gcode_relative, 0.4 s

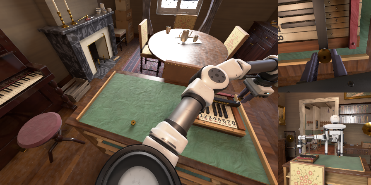R 597 -584 131, 0 0 -100, 98 -19 0, 26. Base. Head -1 47. Camera 249 -1 572, 68 -1 -74, -2 -100 0

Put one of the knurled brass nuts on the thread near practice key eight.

G91 G1 X-1.0 Y1.1 Z-7.4 A0.0 B0.0 C0.0 S0.2
